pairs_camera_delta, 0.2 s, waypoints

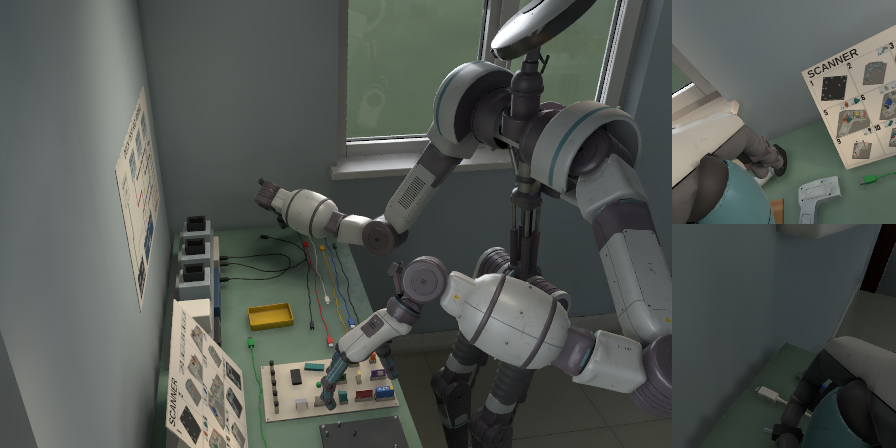R -162 10 2344, -18 61 77, 94 -13 32, 0, tips 24 44 132, 27 71 135, 9 56 79. L 48 310 1214, -1 87 48, 89 -22 40, 119, tips 21 14 152, 30 -130 154, 6 -130 154. Base. Camera 1911, 1 -87 -49

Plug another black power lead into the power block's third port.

R: position x=-29 y=-2 z=-28 rotation rx=-1.5 ry=-9.5 rz=-2.6 grip=+1 thumb thumb_x=+1 thumb_y=+6 thumb_z=-2 index index_x=+1 index_y=-7 index_z=-3 middle middle_x=+0 middle_y=+0 middle_z=+0 | L: position x=+0 y=+1 z=+0 thumb thumb_x=+0 thumb_y=+0 thumb_z=+0 | base forward=+0 left=+0 turn_left=+0.0
